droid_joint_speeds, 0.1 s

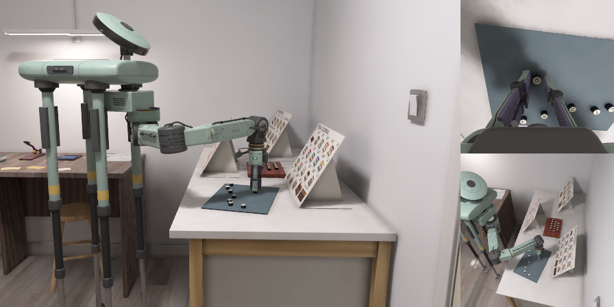R joints 53 93 -84 107 95 -95 47, 709 5 37, 0 0 -100, 13 -99 0, 25. Torso joints 610. Base. Camera 1022 -1515 462, -26 95 -19, 96 27 1

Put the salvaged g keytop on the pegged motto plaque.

[0.00, -0.04, -0.04, 0.01, -0.05, 0.02, 0.00, 0.89, 0.000, 0.000, 0.000, 0.00]
